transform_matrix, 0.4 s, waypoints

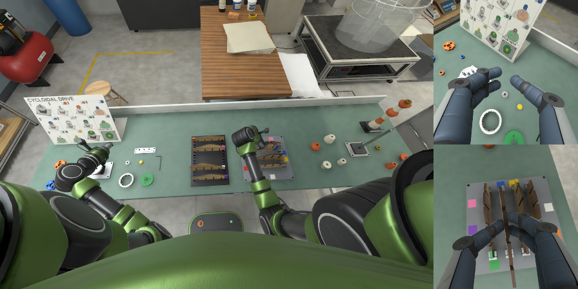R 495 -281 139, -8 -63 -78, -100 5 5, 0, tips 0 -8 144, 12 9 146, -12 9 146. L 458 506 256, 63 44 -64, 57 -82 0, 13, tips 0 15 145, 12 -14 146, -12 -14 146. Base. Camera 97 -4 921, 46 -3 -89, -6 -100 0
right matrix: -0.007 -0.997 -0.075 0.495 -0.777 0.053 -0.627 -0.281 0.629 0.054 -0.775 0.139; gripper: 0.000; thumb: 0.000 -0.008 0.144; index: 0.012 0.009 0.146; middle: -0.012 0.009 0.146
left matrix: 0.528 0.570 0.629 0.458 0.367 -0.822 0.436 0.506 0.766 0.000 -0.643 0.256; gripper: 0.013; thumb: 0.000 0.015 0.145; index: 0.012 -0.014 0.146; middle: -0.012 -0.014 0.146
base: 0.000 0.000 0.000

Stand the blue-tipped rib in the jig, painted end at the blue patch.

right matrix: -0.008 -0.997 -0.072 0.494 -0.777 0.051 -0.627 -0.323 0.629 0.051 -0.776 0.136; thumb: 0.000 0.013 0.133; index: 0.012 -0.011 0.136; middle: -0.012 -0.009 0.137
left matrix: 0.527 0.570 0.630 0.458 0.367 -0.821 0.437 0.506 0.766 0.001 -0.643 0.256; thumb: 0.000 0.016 0.145
